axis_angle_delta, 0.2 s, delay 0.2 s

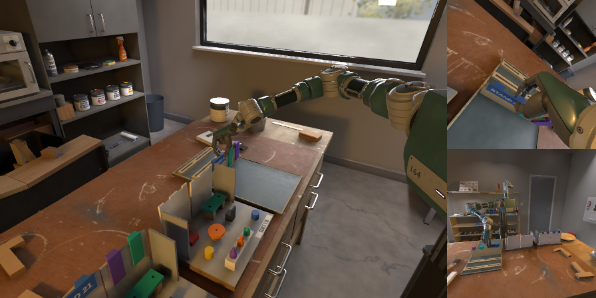R 523 -478 116, 1 0 -100, 87 -50 1, 11, tips 15 35 124, 24 60 125, 6 60 125, -10 41 58, -22 40 53. Base. Camera 536 458 656, -2 -87 -49, -100 1 2

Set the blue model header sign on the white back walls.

position: 0.0 4.1 6.6; rotation: 0.98 0.18 -0.02 1.9; gripper: 0.0; thumb: 0.1 1.1 -0.4; index: -0.1 -0.7 -0.2; middle: -0.1 -0.7 -0.3; ring: 0.0 0.0 -0.2; little: 0.0 0.1 -0.1
base: 0.0 0.0 0.0
